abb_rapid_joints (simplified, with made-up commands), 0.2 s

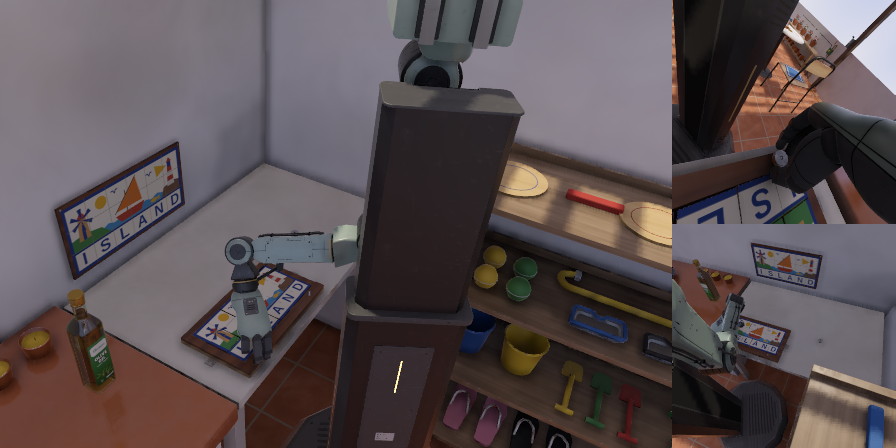R joints -87 2 79 35 -94 -112, -10 327 44, 0 1 -100, -96 -29 0, 28, tips 20 32 148, 30 80 150, 8 80 150, -14 48 80. Torso joints 835. Base. Camera -954 224 1145, 81 -6 -59, -1 -100 8
MoveAbsJ [-86.7,1.7,79.4,34.6,-94.4,-112.0], v10, fine, tool0;
g_MoveTo 28.4;
Set_thumb [19.7,32.2,148.3];
Set_index [30.5,79.6,149.5];
Set_middle [7.9,79.9,149.6];
Set_ring [-13.7,48.1,79.8];
Set_torso [834.6];
Set_base [0.0,0.0,0.0];

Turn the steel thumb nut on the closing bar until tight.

MoveAbsJ [-91.6,8.2,71.4,28.2,-103.6,-128.5], v200, fine, tool0;
g_MoveTo 26.9;
Set_thumb [19.7,33.2,148.3];
Set_index [30.5,78.6,149.5];
Set_middle [7.9,77.9,149.6];
Set_ring [-13.7,48.1,79.9];
Set_base [0.1,0.0,0.0];
